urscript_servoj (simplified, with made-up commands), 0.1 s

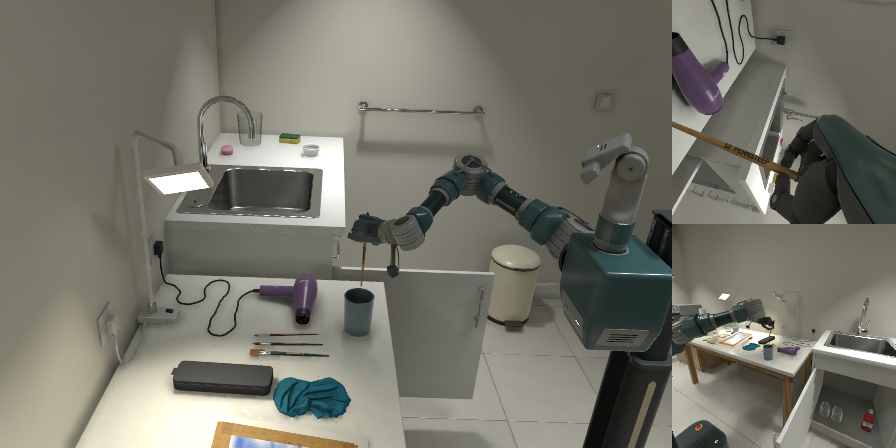R joints 113 46 -117 107 -142 102 -135, 581 -327 274, -6 -85 -52, 99 -13 10, 0, tips 17 35 106, 19 55 108, 6 44 65, -10 42 58, -22 41 52. Torso joints 615. Camera 688 1160 1016, -1 -90 -43, -100 0 4
servoj([1.9717, 0.8090, -2.0464, 1.8708, -2.4809, 1.7890, -2.3491])
rq_move(255)
set_thumb([0.017, 0.035, 0.106])
set_index([0.019, 0.055, 0.108])
set_middle([0.006, 0.044, 0.065])
set_ring([-0.010, 0.042, 0.058])
set_little([-0.022, 0.041, 0.052])
set_torso([0.615])

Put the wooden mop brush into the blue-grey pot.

servoj([1.9629, 0.8069, -2.0490, 1.8713, -2.4845, 1.7888, -2.3398])
set_thumb([0.018, 0.038, 0.105])
set_index([0.020, 0.051, 0.106])
set_middle([0.006, 0.045, 0.065])
set_ring([-0.011, 0.042, 0.058])
set_little([-0.021, 0.041, 0.053])
